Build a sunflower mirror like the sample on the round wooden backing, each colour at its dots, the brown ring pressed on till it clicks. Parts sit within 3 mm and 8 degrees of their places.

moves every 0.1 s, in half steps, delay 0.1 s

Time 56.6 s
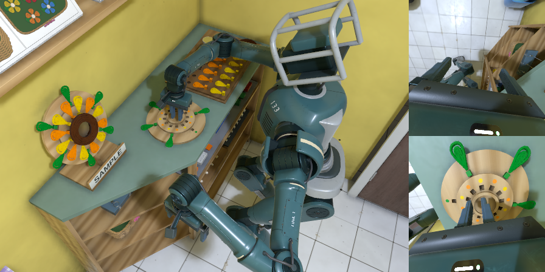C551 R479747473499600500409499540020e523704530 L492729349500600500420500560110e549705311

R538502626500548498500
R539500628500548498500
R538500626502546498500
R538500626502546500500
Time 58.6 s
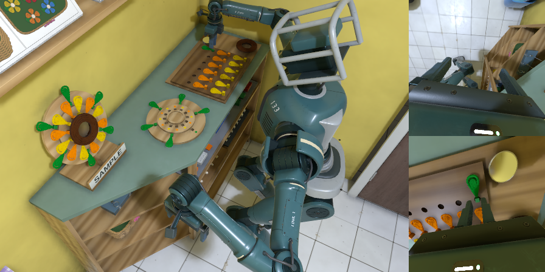C551 R516750591500600500543500591020e590703576 L492729349500600500420500560110e549705311

hold
hold
hold
R500510498e500492502
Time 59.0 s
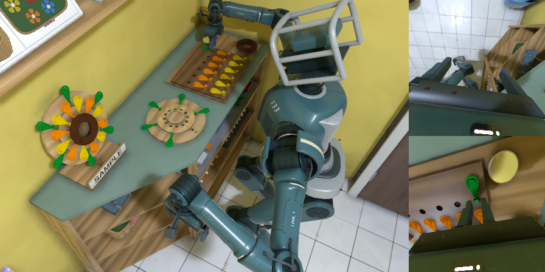C551 R516751591500600500542500591020e590703576 L492729349500600500420500560110e549705311

R500520498e502496500
R500522500
R500518500
R500510500
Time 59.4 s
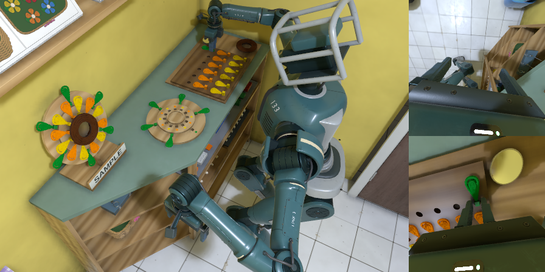C551 R516755590500600500542500591020e590703576 L492729349500600500420500560110e549705311

hold
R500502500
R500502500500500500480
hold
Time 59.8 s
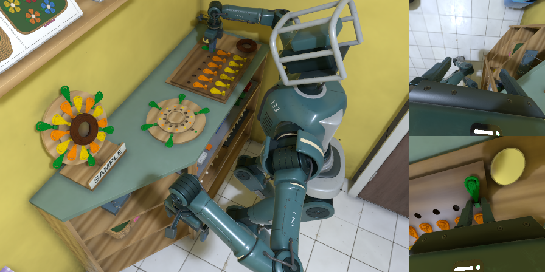C551 R516755590500600500542500591020e590703576 L492729349500600500420500560110e549705311

hold
hold
hold
hold
R500480500
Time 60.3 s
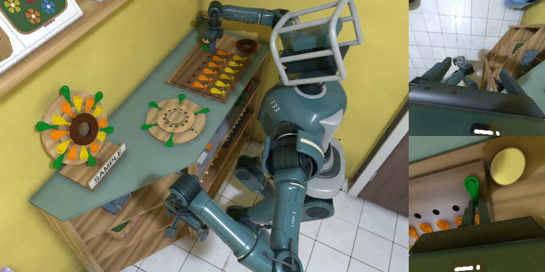C551 R516756590500600500542500591010e590703576 L492729349500600500420500560110e549705311

R500462498
R498456486500492500500
R496464466500480498500
R490474437500462498500
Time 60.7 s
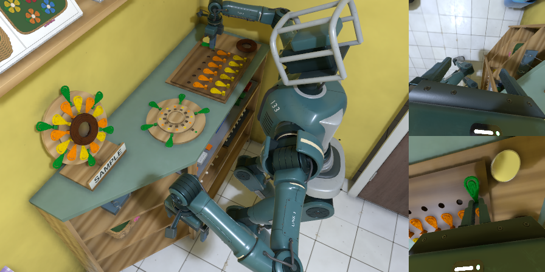C551 R515748587500600500536500593010e589702576 L492729349500600500420500560110e549705311

R484482407500442500500
R481490385500426500500
R480498374500416500500
R479502368500412498500
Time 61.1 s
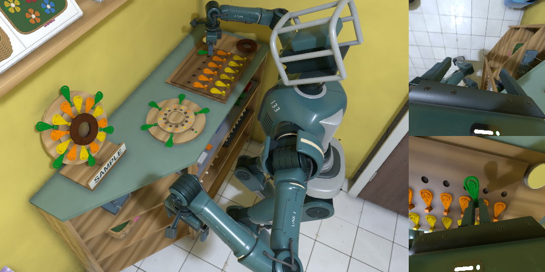C551 R512745568500600501494499600010e587702575 L492729349500600500420500560110e549705311

R479502366500412498500e442500491
R479500368498412500500
R479500368498412500500
R479500368498412500500
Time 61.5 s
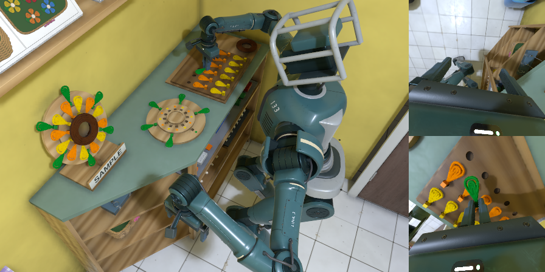C551 R507745540500600501435499576010e576703574 L492729349500600500420500560110e549705311

R477500368500412500500
R479500370500412500500
R479502370500412500500
R479500370498412500500
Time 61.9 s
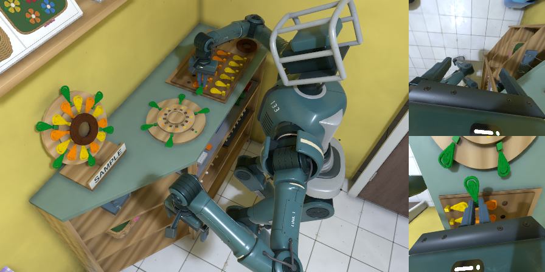C551 R503745512500600501402500520010e557705566 L492729349500600500420500560110e549705311

R479500370498412500500
R479500370500412500500
R479500370500414500500
R481500379498422502500
